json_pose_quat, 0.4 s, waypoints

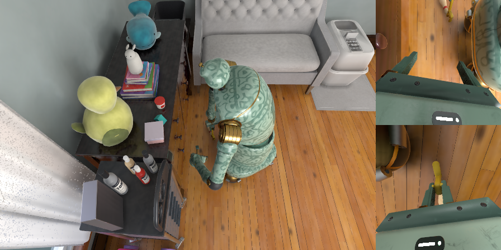R 270 -246 122, -9 21 -97, 93 38 0, 17. L 368 102 286, -10 -55 -83, -98 21 -1, 100. Camera 318 780 1833, 9 -53 -84, -100 -7 -6
{"right": {"position": [0.270, -0.246, 0.122], "rotation": [0.096, -0.555, -0.824, -0.064], "gripper": 0.017}, "left": {"position": [0.368, 0.102, 0.286], "rotation": [0.222, 0.601, -0.745, 0.187], "gripper": 0.100}}

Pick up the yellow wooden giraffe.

{"right": {"position": [0.266, -0.232, 0.130], "rotation": [0.015, -0.557, -0.830, -0.014], "gripper": 0.000}}
